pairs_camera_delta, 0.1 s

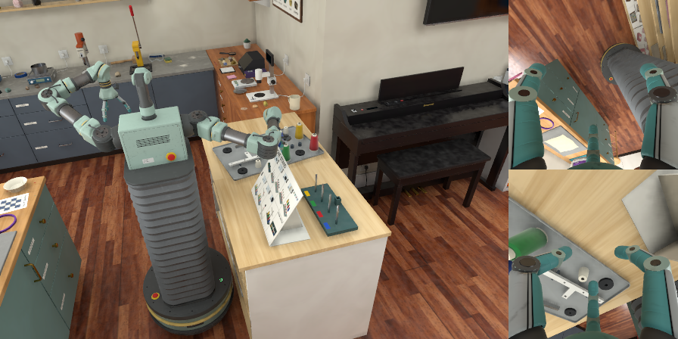R 107 -86 2021, 6 82 57, -83 36 -42, 72, tips 0 -44 146, 38 22 146, -38 22 147. L -768 -311 2010, 5 82 57, 97 -19 18, 142, tips 0 82 147, 71 -41 147, -71 -41 147. Base. Camera 1232, -5 -82 -57

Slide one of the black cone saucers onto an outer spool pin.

R: position x=-53 y=-20 z=+46 rotation rx=-0.3 ry=-3.7 rz=-2.5 grip=-1 thumb thumb_x=+0 thumb_y=+0 thumb_z=+0 index index_x=+0 index_y=+0 index_z=+0 middle middle_x=+0 middle_y=+0 middle_z=+0 | L: position x=+0 y=+0 z=+0 | base forward=+0 left=+0 turn_left=+0.0
